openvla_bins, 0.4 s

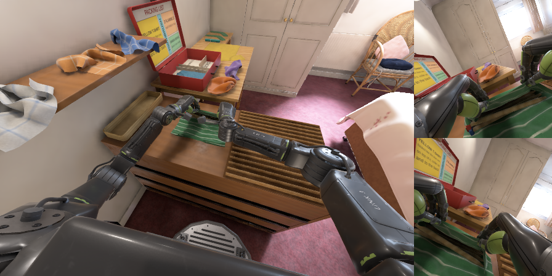R 64 -122 701, -12 4 99, 25 -97 7, 0, tips 14 42 125, 21 51 126, 4 49 126, -12 47 122, -27 49 109. L -53 -151 725, 43 18 88, -26 96 -7, 0, tips 15 -43 123, 21 -54 126, 4 -52 124, -12 -49 122, -28 -50 109. Base. Head 12 50. Camera 1234, 0 -64 -77

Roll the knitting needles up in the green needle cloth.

125 144 135 132 130 126 0 128 128 128 128 128 128 128 128 128 128 128 128 128 128 128 126 144 135 134 129 127 0 128 128 128 128 128 128 128 128 128 128 128 128 128 128 128 128 128 128 128 128
